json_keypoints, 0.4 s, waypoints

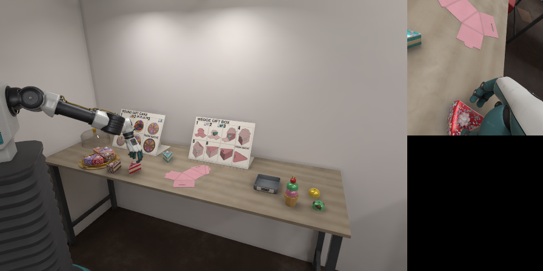R 248 -595 86, 27 14 -95, -85 -43 -30, 46, tips 16 16 124, 24 78 125, 6 78 125, -10 40 66, -21 39 59. Base. Camera -1241 -448 789, 86 -35 -36, -38 -92 -1
{"arm": {"points": [216.2, -612.0, 200.8, 276.2, -580.8, 96.3, 219.8, -609.7, 76.4], "thumb": [15.5, 16.2, 124.4], "index": [24.1, 77.5, 125.5], "middle": [6.0, 77.6, 124.9], "ring": [-9.9, 40.5, 65.8], "little": [-21.4, 39.0, 59.5]}, "base": [0.0, 0.0, 0.000]}

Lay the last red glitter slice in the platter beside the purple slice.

{"arm": {"points": [216.6, -611.2, 168.5, 275.7, -579.8, 63.6, 219.5, -609.1, 44.1], "thumb": [15.6, 16.3, 124.4], "middle": [6.0, 77.3, 124.9], "ring": [-9.9, 40.5, 65.7], "little": [-20.7, 39.1, 58.9]}, "base": [0.0, 0.4, 0.001]}
